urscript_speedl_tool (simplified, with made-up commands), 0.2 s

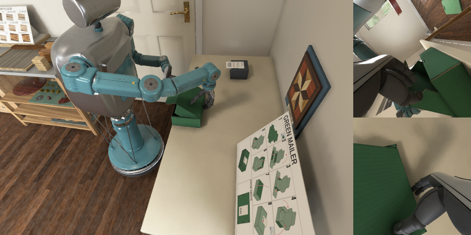R 50 728 730, -64 75 -14, 71 65 26, 83, tips 15 -2 124, 21 96 126, 4 96 125. L -59 710 903, 79 10 -60, 60 9 80, 24, tips 15 -27 124, 21 -67 125, 4 -66 125. Base. Camera 1561, -7 74 66, 100 10 0

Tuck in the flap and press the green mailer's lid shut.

right: speedl(in_tool([0.000, 0.000, 0.000, 0.00, 0.00, 0.00]), a=5)
right: rq_move(73)
right: set_thumb([0.000, 0.000, 0.000])
right: set_index([0.000, 0.000, 0.000])
right: set_middle([0.000, 0.000, 0.000])
left: speedl(in_tool([-0.030, -0.083, -0.130, 0.09, 0.24, -0.75]), a=5)
left: rq_move(197)
left: set_thumb([0.000, -0.009, 0.003])
left: set_index([0.002, 0.011, 0.001])
left: set_middle([0.000, 0.015, 0.000])
set_base([0.000, 0.000, 0.00])
